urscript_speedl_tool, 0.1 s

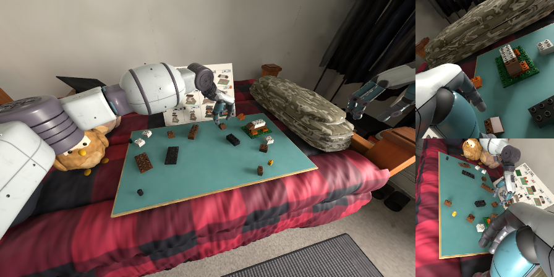R 513 237 373, 0 100 -1, -94 1 35, 45, tips 21 25 153, 34 91 155, 9 91 155. L 75 399 578, -1 100 1, -82 0 -57, 27, tips 21 -25 153, 22 -91 155, 9 -55 93. Camera 480, 0 68 74, 100 0 0

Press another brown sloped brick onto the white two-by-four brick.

speedl(in_tool([0.000, 0.000, 0.000, 0.00, 0.00, 0.00]), a=5) # right
rq_move(157) # right
set_thumb([0.000, 0.000, 0.000]) # right
set_index([0.000, 0.000, 0.000]) # right
set_middle([0.000, 0.000, 0.000]) # right
speedl(in_tool([-0.011, 0.014, 0.021, -0.01, 0.02, 0.18]), a=5) # left
rq_move(198) # left
set_thumb([0.000, 0.000, 0.000]) # left
set_index([0.000, 0.000, 0.000]) # left
set_middle([0.000, 0.000, 0.000]) # left
